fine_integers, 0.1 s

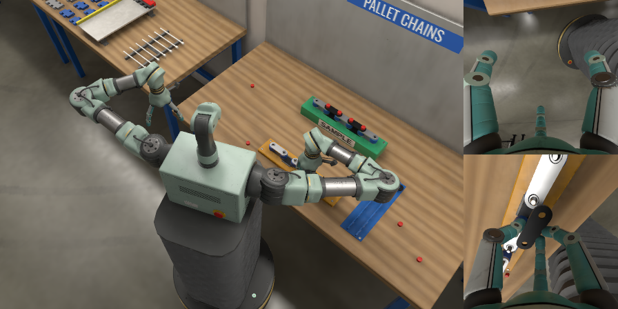R 298 -297 910, 0 0 -100, -91 41 0, 23, tips 0 -36 151, 9 5 147, -10 5 148. L 331 361 1009, 0 0 -100, 0 -100 0, 142, tips 0 82 147, 71 -41 147, -71 -41 147. Base. Camera -574 -346 2294, 51 23 -83, 35 -94 -4
29839,-29685,91047,-17065,26358,69,2256,0,-3630,15118,925,489,14734,-998,484,14770,33135,36060,100907,31410,3,-30,14210,0,8200,14657,7109,-4104,14653,-7108,-4104,14653,0,0,0

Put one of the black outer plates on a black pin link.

30002,-29836,91054,-17092,26402,200,758,0,-2947,15000,908,2,14605,-1058,39,14656,33127,36057,100912,31407,3,-25,14210,0,8202,14656,7110,-4105,14652,-7109,-4105,14653,-5,-9,-2
